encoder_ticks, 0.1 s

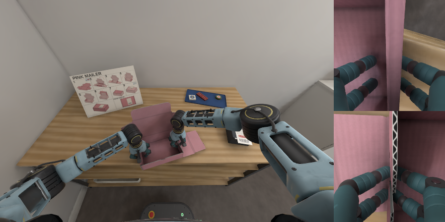R joints 77 13 -117 72 90 -61 -48, 463 -62 822, -7 -1 -100, -33 94 1, 0, tips 19 -3 128, 19 9 128, -19 6 128, -19 -7 128. L joints 29 36 -58 102 43 -88 -21, 397 150 822, 0 0 -100, -28 96 0, 24, tips 19 15 126, 19 -25 127, -19 -25 127, -19 18 129. Torso joints 788. Base. Head 0 48. Camera 133 1 1486, 67 0 -74, 0 -100 0
2930,2199,719,2867,3076,1355,1496,0,19,-3,128,19,9,128,-19,6,128,-19,-7,128,2373,2459,1384,3206,2535,1050,1806,24,19,15,126,19,-25,127,-19,-25,127,-19,18,129,788,0,0,2048,2048,2594

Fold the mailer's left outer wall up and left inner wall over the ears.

2930,2200,719,2868,3076,1355,1496,0,19,15,115,19,-21,107,-19,-26,103,-19,25,105,2373,2459,1384,3206,2535,1050,1806,24,19,19,129,19,-23,129,-19,-23,129,-19,23,131,788,0,0,2048,2048,2594
